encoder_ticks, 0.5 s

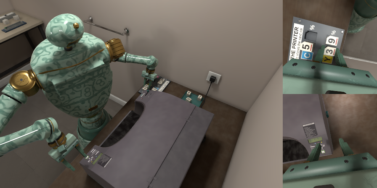R joints 68 58 -61 133 -153 98 19, 460 -195 270, 49 19 -85, 36 -93 0, 60. L joints -42 12 56 114 103 -117 -71, 74 470 33, 12 -31 -94, -93 -36 0, 33. Torso joints 326. Base. Camera 877 -134 1041, -56 38 -74, 58 81 -2
2825,2704,1354,3567,311,3167,2261,60,1567,2182,2690,3341,3217,720,1239,33,326,0,0,2048

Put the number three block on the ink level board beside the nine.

2826,2704,1354,3567,312,3167,2261,60,1568,2184,2686,3335,3219,720,1240,48,326,0,0,2048
